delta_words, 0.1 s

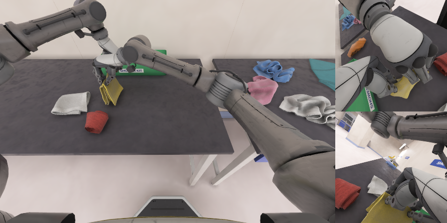R -287 334 467, -42 91 1, -91 -42 0, 4, tips 16 35 135, 26 55 136, 6 56 138, -11 51 132. L -278 338 558, -42 91 0, -91 -42 -1, 2, tips 16 -36 135, 25 -53 135, 2 -54 134, -12 -48 130. Base. Head 0 49. Camera 481, 0 75 66, 100 0 0

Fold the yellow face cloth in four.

R right 0 tipaway 0 close 4t506545477i492474486m500482489r500494497 L right 0 tipaway 0 close 2t507452476i492524488m504511494r500503498 B500500500 E500500
